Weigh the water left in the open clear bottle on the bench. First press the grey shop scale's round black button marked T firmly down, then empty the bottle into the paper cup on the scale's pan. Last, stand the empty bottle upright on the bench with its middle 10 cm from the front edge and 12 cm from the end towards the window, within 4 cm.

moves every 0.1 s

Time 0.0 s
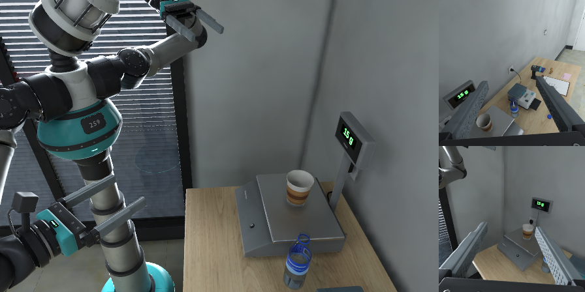C536 R455602355562508578578505437080e372629345 L493553438565530430426502433080e478577527

hold
R500503500 L500503500
R500510500e500509500 L500510500e500510500
R500518500e500518500 L500517500e500518500
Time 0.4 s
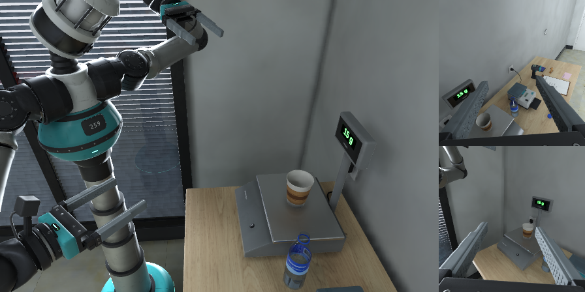C536 R455605356562508578578505438080e371630345 L493556438565530430426502433080e478579527

R500523500e500522500 L500523500e502524499
R500525500e499523501 L500526500e504526497
R500523500e500522501 L500523500e502523499
R500519500e501520500 L501520500e499519501
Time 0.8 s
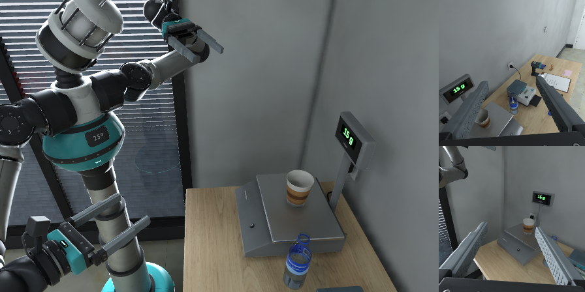C536 R455615356562508578578505437080e371640346 L493566438565530430426501433080e479590526

R500514500e501517498 L500514500e494513504
Re501510498 Le494505504
hold
hold
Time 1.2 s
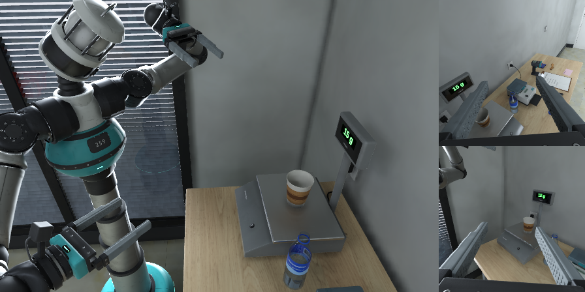C536 R455617356562508578578505438080e372645345 L493569438565530430426502433080e477593527

hold
hold
hold
L502502499
L506504497501501501500
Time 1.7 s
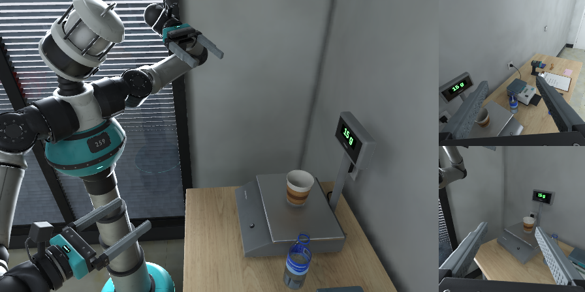C536 R455618356562508578578505437080e372645345 L493569438565530430426502433080e478594527

L512508494502502501500
L518513490502503501500
L524520487503504502500
L530527485503504503500
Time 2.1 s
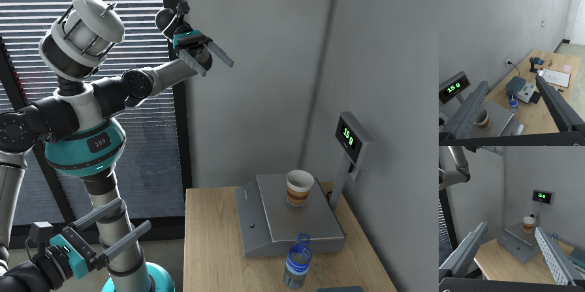C536 R455618356562508578578505437080e372645345 L500575434560534428423502436080e483600523

L533536485504504504500e513536483
L535546484505503505500e508539484
L535557486506502506500
L533568487507501506500
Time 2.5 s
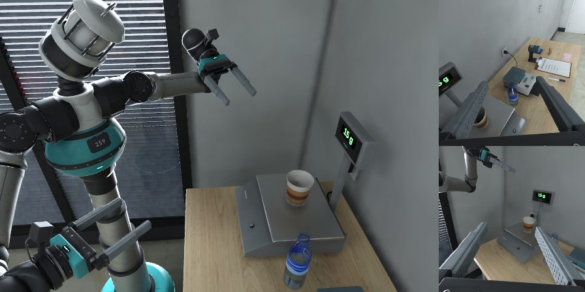C536 R455618356562508578578505437080e372645345 L515595427553544427419500441080e487619515

L529578490509501507500e490554484
L522585495510500507500e481553487
L513590500511500508500e473551490
L504590504511500508500e467547493
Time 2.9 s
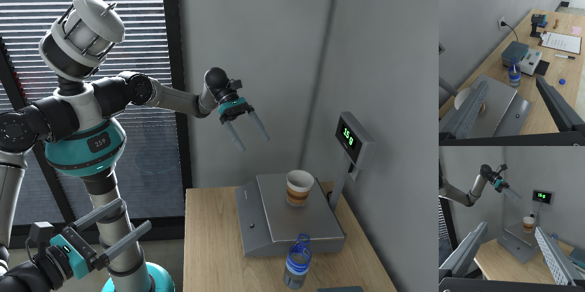C536 R455618356562508578578505437080e372645345 L525631424546559434418500442080e479642509

L495588508511500508500e464541495
L488582511512500507500e463534496
L484572513511500507500e464527497
L482561513510500506500e468520498
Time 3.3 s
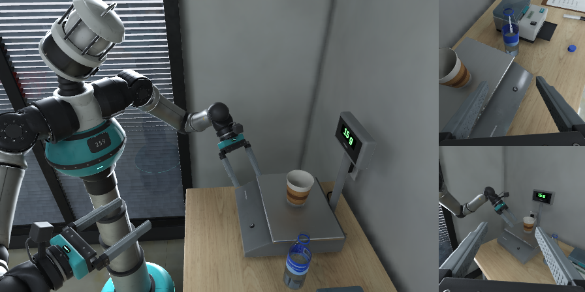C536 R455618356562508578578505437080e372645345 L521667428539574445418500443080e463658508

L483548511508500505500e474514499
L486533508506501504500e481509499
L492519505e489505499
L497508502501500501500
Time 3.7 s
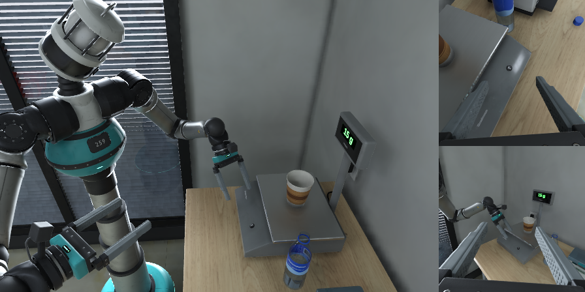C536 R455618356562508578578505437080e372645345 L515683432534580451417500444080e454663507

hold
hold
hold
hold
L502505496500500500460
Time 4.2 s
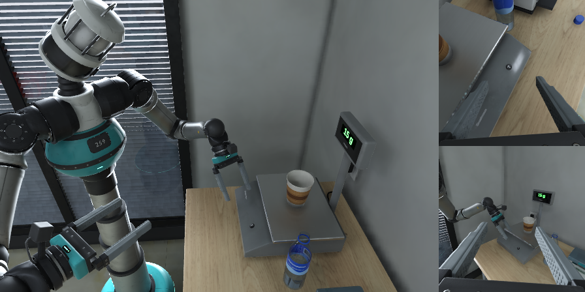C536 R455618356562508578578505437080e372645345 L515683432534581451418500443080e454663507

L504511491500500500460
L506515488500500500460
L506515487500500500460
L506515488500500500460
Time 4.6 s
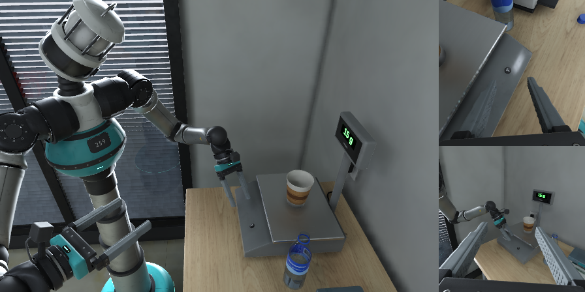C536 R455618356562508578578505437080e372645345 L517689428533581452418500443047e455664504

L506515488500500500460
L506516488500500500462
L506515488
L506515489
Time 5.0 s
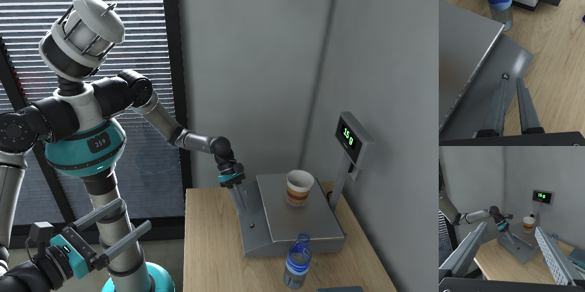C536 R455618356562508578578505437080e372645345 L520696422533581452418500443011e456666499

L507516491
L508516494
L508514496
L507514498
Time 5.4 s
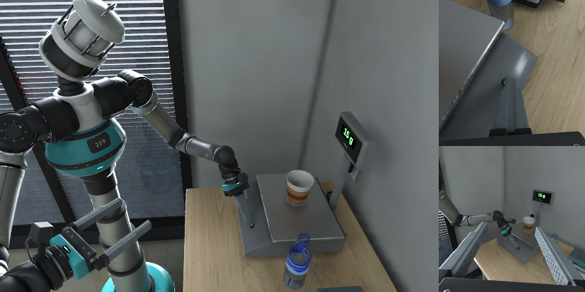C536 R455618356562508578578505437080e372645345 L523702419533581452418500443000e457667496

L507513499
L506510500
L505508501501500500500
L503505501
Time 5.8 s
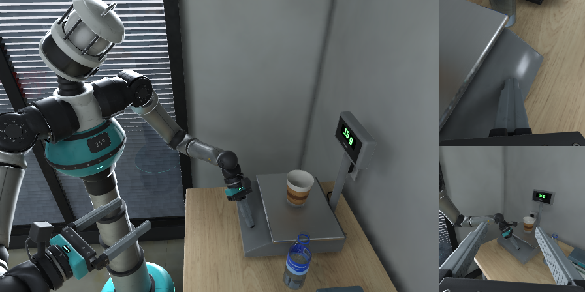C536 R455618356562508578578505437080e372645345 L525707419533581452418500443000e457667494

hold
hold
L499495500
L495484499500499500540
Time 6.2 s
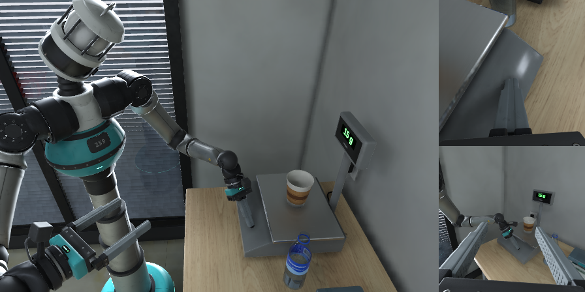C536 R455618356562508578578505437080e372645345 L525706419533581452418500443000e458667495

L495469494497500498540e499500500
L497461488494500496540e501500496
L510467480490500493540e502501491
L523479473487500491540
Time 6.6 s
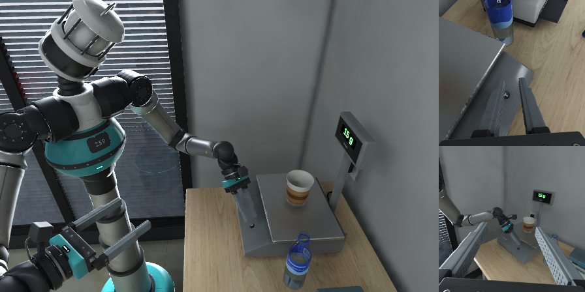C536 R455618356562508578578505438080e372645345 L525692414538574445418500443027e458667493

L530487470485500490540
L531491471485500489540
L530492473485500489535
L528492474486500490500
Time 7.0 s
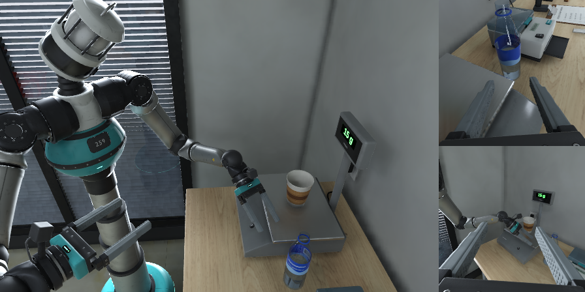C536 R455618356562508578578505437080e372645345 L539687401548554431418500443063e460668486

L521494480489500493500
L514496487493500495500
L507498494496499497500
hold
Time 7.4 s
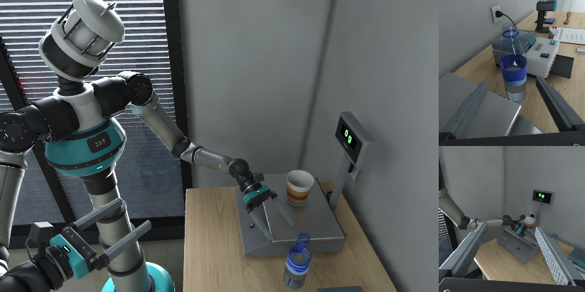C536 R455618356562508578578505437080e372645345 L546685395552541425418500443080e462668482

L500501500
hold
L501501498
L505503491500501500500
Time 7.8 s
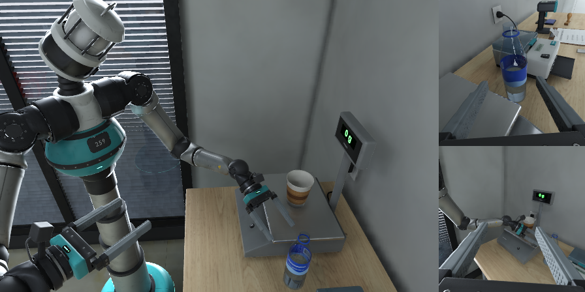C536 R455618356562508578578505437080e372645345 L546685394552541425418500443080e462668481

L509506483
L514510476
L517512471
L518512471
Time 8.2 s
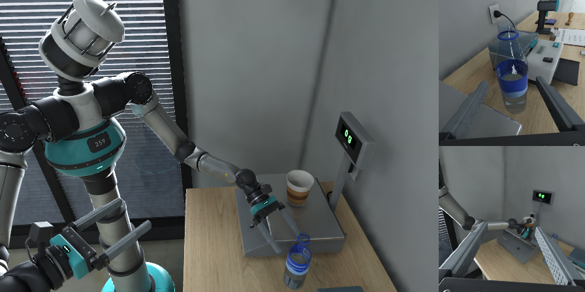C536 R455618356562508578578505437080e372645345 L552689385551541425418500443080e468666472

L517512473
L515510478
L511507484500500500471
L506504491
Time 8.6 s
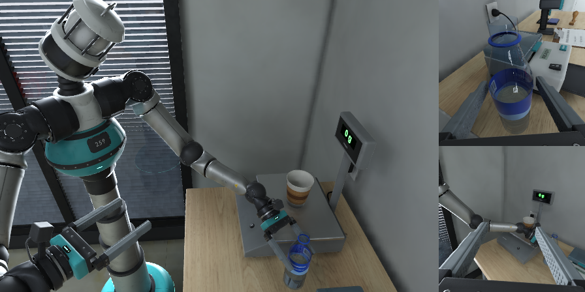C536 R455618355562508578578505437080e372645345 L558694375551541425417500444076e474660461

L503501496
hold
hold
L500500500
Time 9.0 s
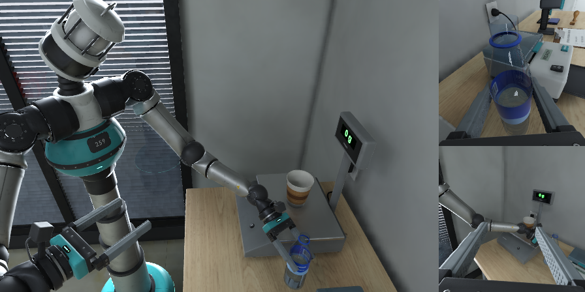C536 R455618356562508578578505437080e372645345 L559694374551541425417500444056e475659460

hold
L500499500
L500492500500500500493
L500481502500500500504
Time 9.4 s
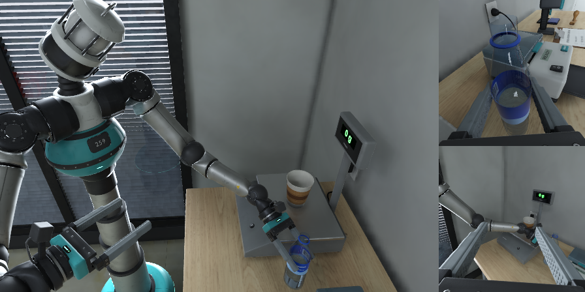C536 R455618355562508578578505437080e372645345 L559693373551541425417500444055e475659460

L500467504499499500500
L499458506499498500500
L498453508498498501500e497504504
L497453511497497502500e498503504
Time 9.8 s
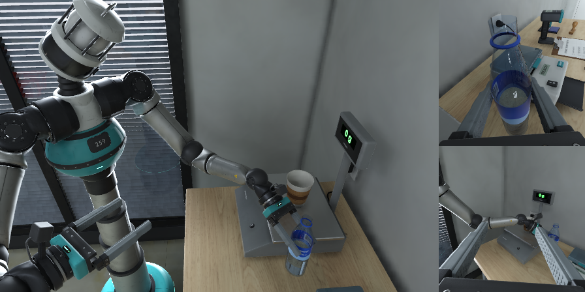C536 R455618355562508578578505438080e372645345 L558676376553541426419498442054e474661463

L495454515496496503500
L495455521495496504500
L492463528493495506500
L490471535492493508500
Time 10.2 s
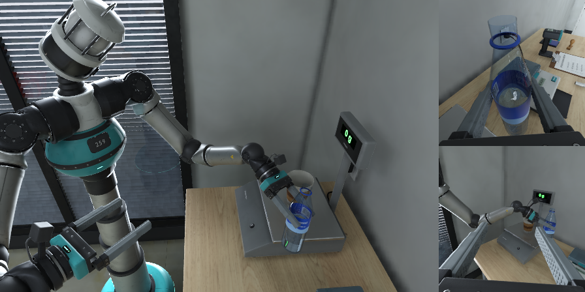C536 R455618355562508578578505438080e372645345 L556658386555540427424488437054e474662467

L489484539490492510500
L489496539489492510500
L489506538490492510500
L490510534491493509500e475513514
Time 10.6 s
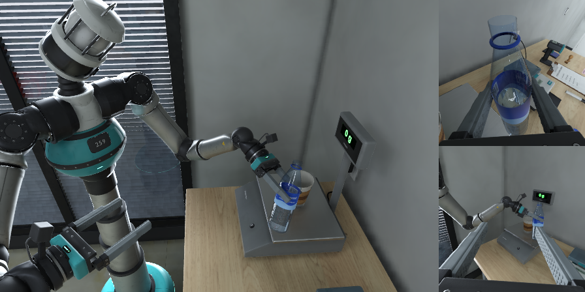C536 R455618356562508578578505438080e372645345 L551655403558538428435468431054e466667476

L492511526493495507500
L494510517495496505500
L497505509497498503500
hold
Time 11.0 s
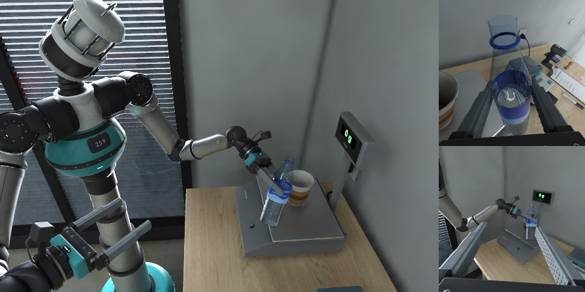C536 R455618356562508578578505438080e372645345 L548659411560537429442458430054e459670479

hold
hold
L501502501497500502500
L502504502494499505500
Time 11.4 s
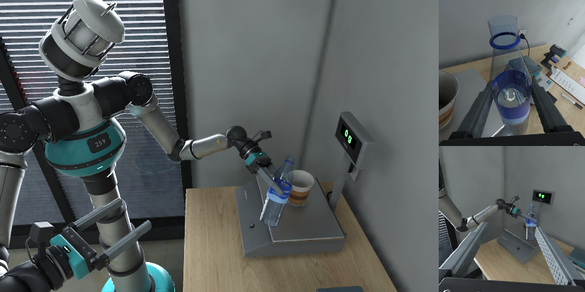C536 R455618356562508578578505437080e372645345 L548659411559537428442457430054e459670480

L503507502490499508500
L504508501487500510500
L504508500486500512500
L503506499486500512500
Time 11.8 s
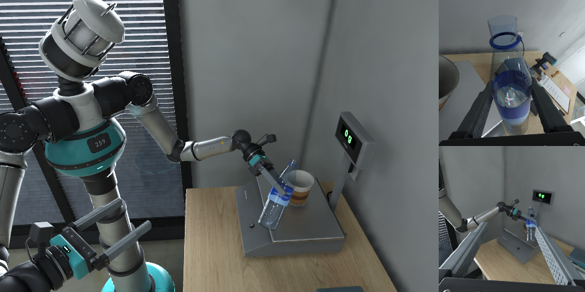C536 R455618356562508578578505437080e372645345 L550663412554532422451437440054e459670478

L503505498485500512500
L502505497485500512500
L502505498485499512500
L502505498486499512500
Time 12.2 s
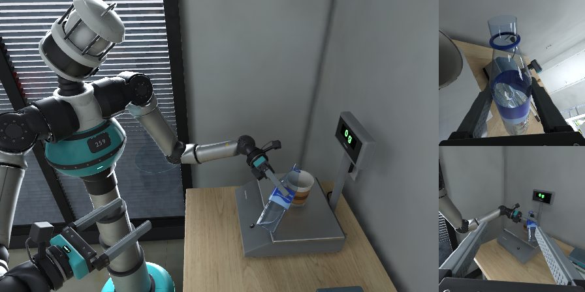C536 R455618356562508578578505437080e372645345 L551665410549523416464417457055e458670476

L501502499485500512500
L500499499485500512500
L499497499486500512500e499500490
L499495499487500511500
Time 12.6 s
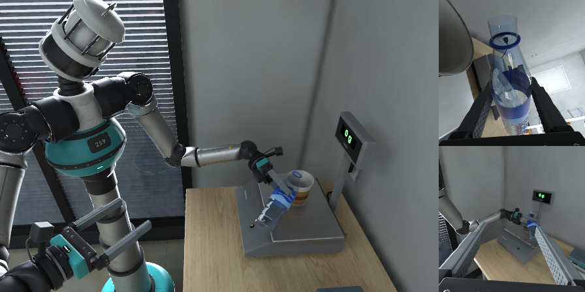C536 R455618356562508578578505437080e372645345 L552666410546513412481405476055e458671472

L499493499489500509500
L499494500491500507500
L500495500493500506500
L500496500494500505500
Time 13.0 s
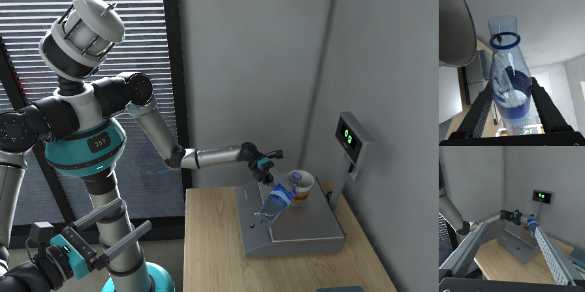C536 R455618356562508578578505437080e372645345 L551663410545506411492401490055e458671470

L500495500495500504500
L500496501496500503500
L500496501496500503500
L500497500497500502500
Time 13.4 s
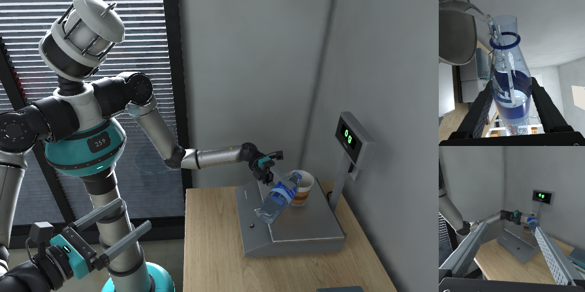C536 R455618356562508578578505437080e372645345 L551662410545502411497400496054e458671470

L500497500497500502500
L500498500497500502500
L500498500498500502500
L500498500498500502500
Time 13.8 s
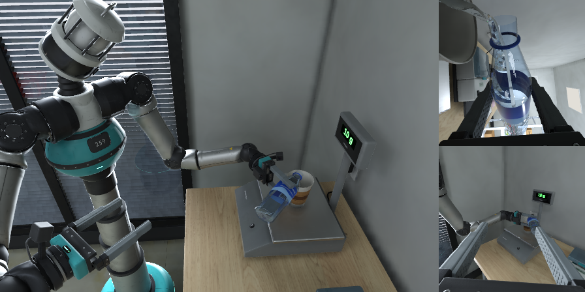C536 R455618356562508578578505437080e372645345 L552661410545500411500400500054e458671469

L500497501498500501500
L500498501498500501500
L500498500498500501500
L500498500498500502500
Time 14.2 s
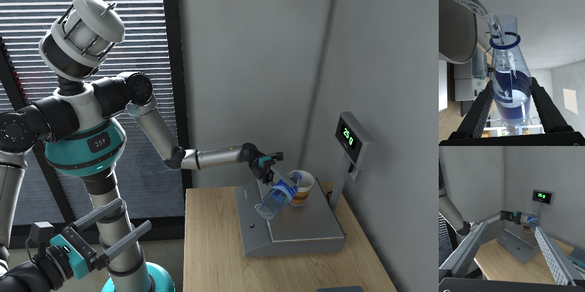C536 R455618356562508578578505437080e372645345 L552660410545499411502400502054e458671469

L500498500
L500498500499500501500
L500498500498500501500
L501498501498500502500
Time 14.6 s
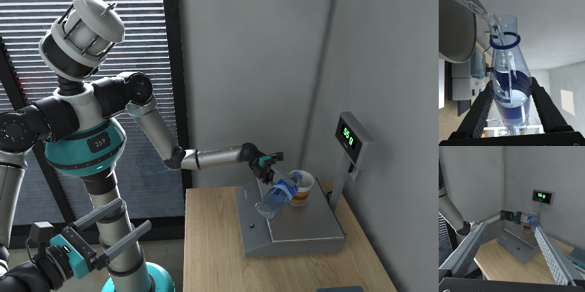C536 R455618356562508578578505437080e372645345 L552660410545498411504400505054e458670469

L501498501498500502500
L500497501498500501500
L500498500498500501500
L500498500498500501500
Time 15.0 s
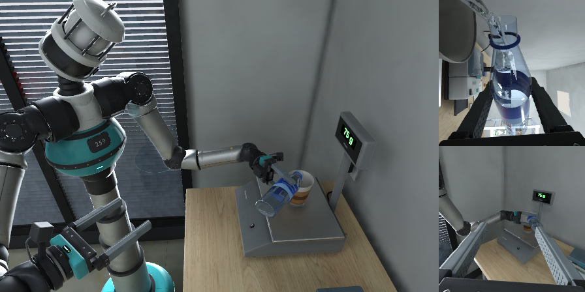C536 R455618356562508578578505437080e372645345 L552659411545496411506400507054e458670469

L500498501498500501500
L500498501498500502500
hold
L501498500499500501500
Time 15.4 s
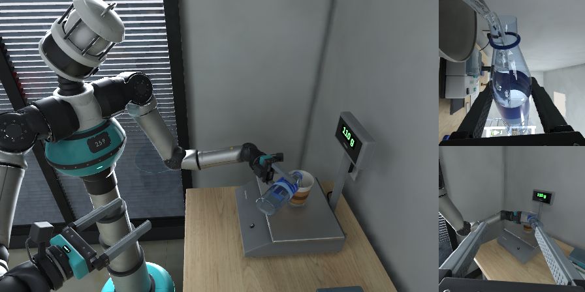C536 R455618356562508578578505437080e372645345 L552658411545495411508401510054e458670468

L501498500498500501500
L500498501498500502500
L500499501
L500499501499500501500
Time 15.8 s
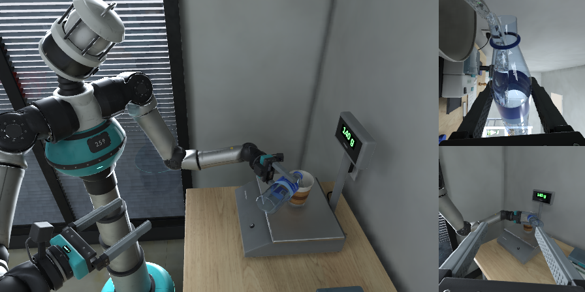C536 R455618356562508578578505437080e372645345 L552657411545494411510401512054e458670468

L501498501498500501500
L501498500498500501500
L500498500498500501500
L500498501498500502500
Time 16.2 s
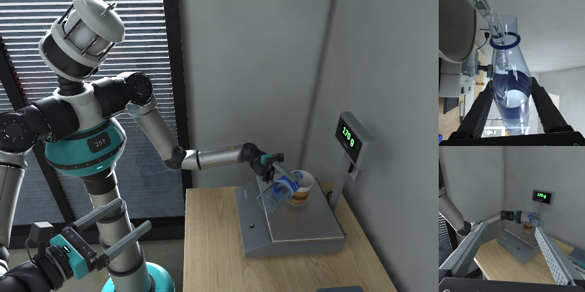C536 R455618356562508578578505437080e372645345 L553657411545492411512402515054e458670468

L500498501498500502500
L501498501498500502500
L501498501498500502500
L501497501497500502500
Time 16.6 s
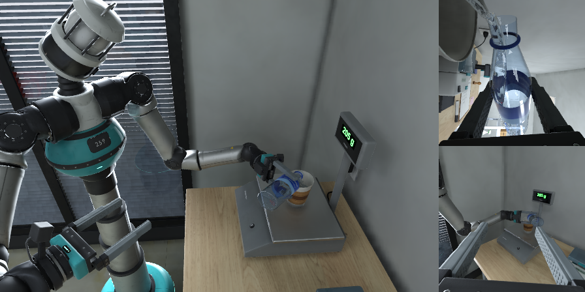C536 R455618356562508578578505437080e372645345 L553656412546491411515403518054e459670468

L501496502496500503500e500500495
L501496502496500503500
L502495502496500503500
L502495502495500504500
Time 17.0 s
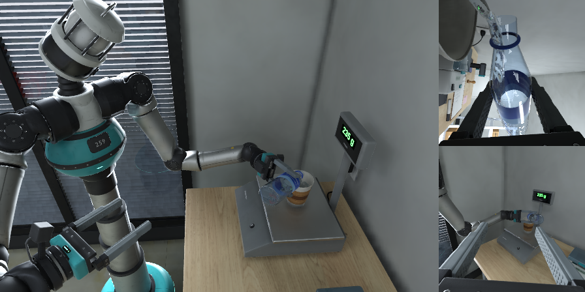C536 R455618356562508578578505437080e372645345 L553654413546487412519405524054e459670466

L503495503494500505500
L503495503494500505500
L503494504494500505500
L503494504494500505500
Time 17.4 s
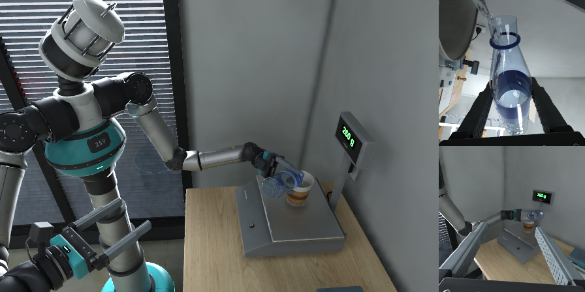C536 R455618356562508578578505437080e372645345 L555652414547483413526409532054e459670466

L503495503494500505500
L503496503495500504500
L502496503495500504500
L502496503496500503500
